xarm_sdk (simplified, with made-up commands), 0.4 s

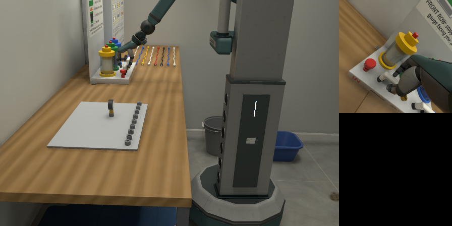R 97 652 73, 1 3 -100, 7 100 4, 14, tips 15 26 124, 15 67 125, 7 43 70. Base. Camera -1700 508 518, 93 -5 -37, -5 -100 3
arm.set_servo_cartesian([97.5, 652.2, 73.5, 178.0, 0.4, 175.9])
arm.set_gripper_position(127)
arm.move_thumb(14.9, 25.6, 123.8)
arm.move_index(15.1, 66.9, 125.0)
arm.move_middle(6.8, 42.9, 69.6)
base.move(0.0, 0.0, 0.0)

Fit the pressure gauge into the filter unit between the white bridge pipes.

arm.set_servo_cartesian([97.9, 649.9, 91.5, 178.0, 0.3, 175.9])
arm.set_gripper_position(142)
arm.move_thumb(15.0, 24.0, 124.5)
arm.move_index(15.1, 70.0, 125.0)
arm.move_middle(6.6, 42.6, 72.7)
